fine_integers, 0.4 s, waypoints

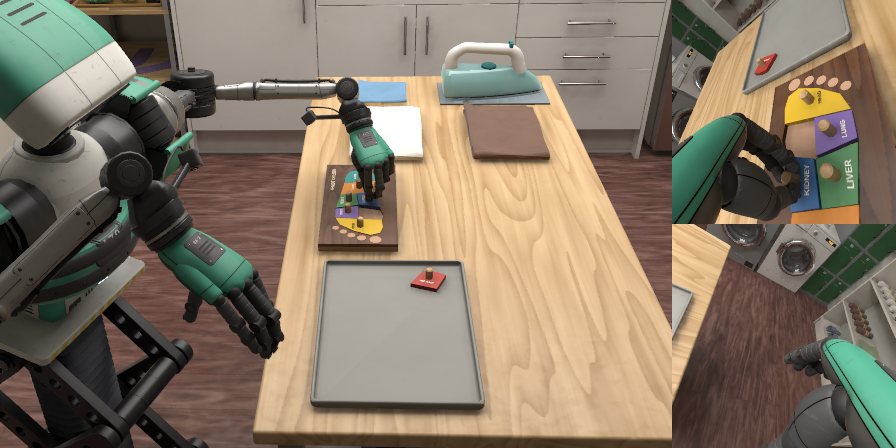R 458 -185 285, 0 0 -100, 100 0 0, 96, tips 15 -12 123, 21 106 124, 4 106 125, -13 107 122, -28 104 102. L 358 558 41, 9 2 -100, -71 70 -5, 6, tips 15 -34 125, 25 -56 126, 6 -55 125, -10 -41 61, -21 -40 55. Base. Camera 871 -806 899, -34 77 -54, 92 38 -3
45782,-18500,28541,-22212,-22208,6,9600,1496,-1202,12307,2111,10563,12424,395,10632,12533,-1254,10667,12163,-2814,10435,10223,35849,55765,4096,-11773,28152,-305,609,1508,-3418,12472,2459,-5569,12635,586,-5486,12509,-971,-4115,6051,-2125,-4012,5492,0,0,0

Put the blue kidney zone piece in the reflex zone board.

45799,-18448,28527,-22211,-22208,6,9600,1492,-1200,12307,2112,10562,12425,393,10631,12533,-1256,10666,12164,-2816,10434,10224,35850,55784,3785,-11724,28169,-312,0,1612,-4084,12257,2313,-5121,12443,586,-5310,12487,-970,-4114,6302,-2125,-4012,5692,-6,-26,-5
